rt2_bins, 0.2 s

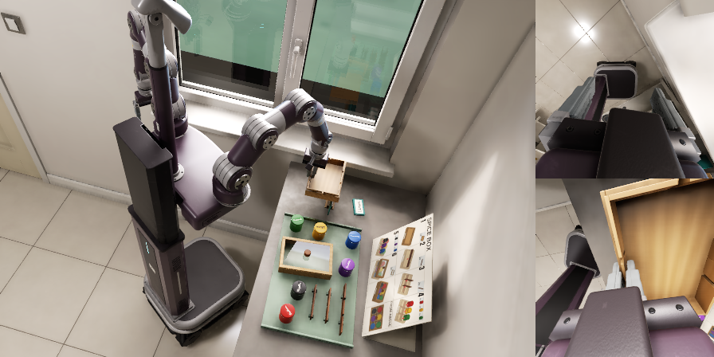R 472 -206 148, -1 1 -100, 57 -82 -2, 10. L 103 433 196, 0 0 -100, 98 -20 0, 94. Base. Camera -528 -895 1544, 46 43 -77, 76 -65 9

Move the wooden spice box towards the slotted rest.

0 111 152 123 130 129 129 255 128 128 128 128 128 128 0 128 128 128
